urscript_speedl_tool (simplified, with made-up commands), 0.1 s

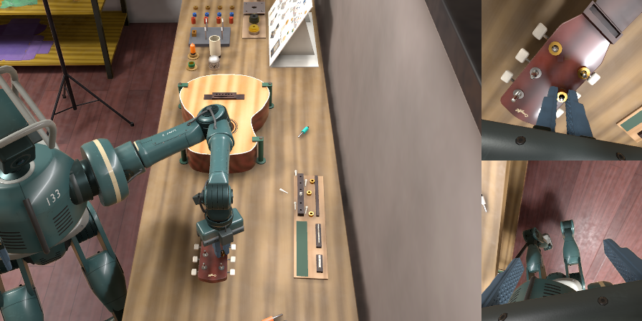R -567 1000 709, 0 100 0, -88 0 -48, 110. L -76 1226 937, 0 100 0, 90 0 44, 13. Base. Camera 2132, -1 69 72, 100 2 0

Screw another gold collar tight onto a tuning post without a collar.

right: speedl(in_tool([0.000, 0.000, 0.000, 0.00, 0.00, 0.00]), a=5)
right: rq_move(0)
left: speedl(in_tool([0.000, 0.000, 0.000, 0.00, 0.00, -0.93]), a=5)
left: rq_move(195)
set_base([0.000, 0.000, 0.00])
